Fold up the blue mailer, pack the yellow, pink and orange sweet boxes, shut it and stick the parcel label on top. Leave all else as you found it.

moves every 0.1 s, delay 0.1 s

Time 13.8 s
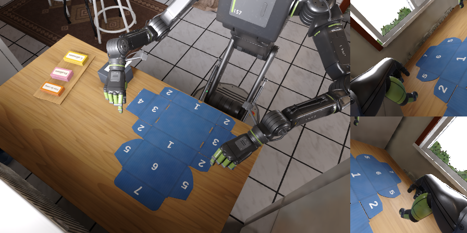C559 R448698380499594465497465406030t515515624i515578626m506543574r490540566l479540559e481686481 L540697322468593483582536544030t515484624i515422625m506456575r490460566l478460559e644661371

Le492524508
Le491524509
Le489525510
Le487524511
L501499501e485524512
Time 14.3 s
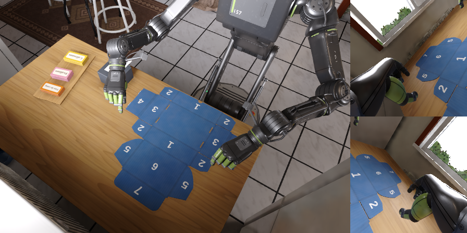C559 R448698380499594465497465406030t515515624i515578626m506543574r490540566l479540559e481686481 L540696322468593483582536544030t515484624i515422625m506456575r490460566l478460559e641672376

Le483523513
Le481522514
Le479521514
Le481517512
L501499501
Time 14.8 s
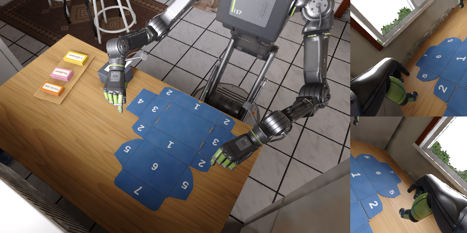C559 R448698380499594465497465406030t515515624i515578626m506543574r490540566l479540559e481686481 L540697322468593483582536544030t515484624i515422625m506456575r490460566l478460559e631686384

hold
hold
hold
R501513501 L501512500
R501528501500501500500 L501527500
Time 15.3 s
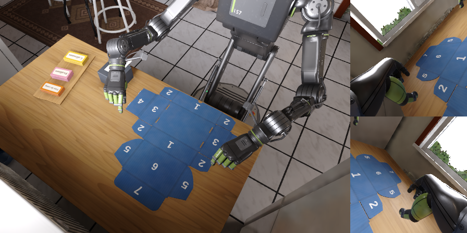C559 R448698380499594465497465406030t515515624i515578626m506543574r490540566l479540559e481686481 L540697322468593482582536544030t515484624i515422625m506456575r490460566l478460559e631686384

R502537502 L500536501
R501537502500501501500 L500535500500500500500
R501532501 L501531500
R502526501 L501526501
R501522501 L501522501
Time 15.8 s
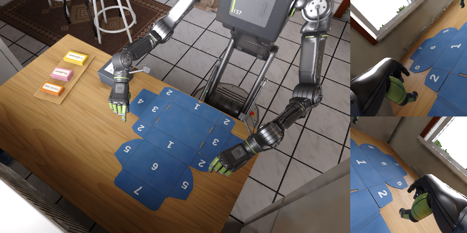C559 R449717380498594465496465406030t515515624i515578626m506543574r490540566l479540559e485691483 L540715322469593483583536544030t515484624i515422625m506456575r490460566l478460559e631691389

R501520502 L501518501
R501511501 L501511501
hold
hold
hold
hold
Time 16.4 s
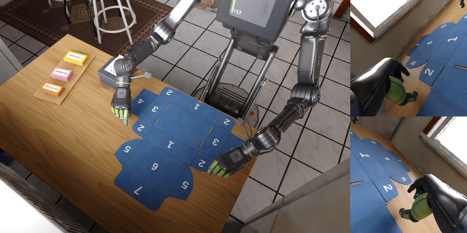C559 R449724381498594466496466406030t515515624i515578626m506543574r490540566l479540559e487693483 L540722322469593483583536544030t515484624i515422625m506456575r490460566l478460559e631693391

hold
L501498500
hold
L501498500
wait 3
R501500501 L501500501
R501501501
R501501501 L500501501
R500501501 L500501501
